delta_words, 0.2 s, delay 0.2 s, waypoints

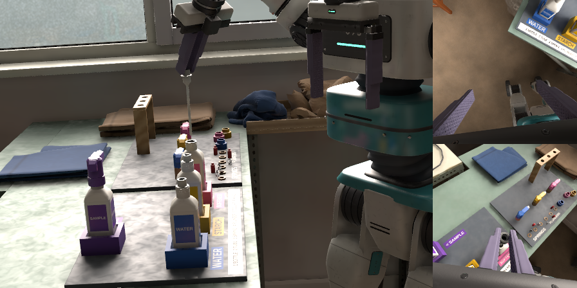R -87 269 1614, -34 84 42, 78 0 63, 17. L 209 277 1241, 0 100 0, -57 0 82, 128. Base. Camera 610, -2 27 96, 100 6 0

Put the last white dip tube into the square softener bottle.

R down 50 close 5 L up 1 B500500500
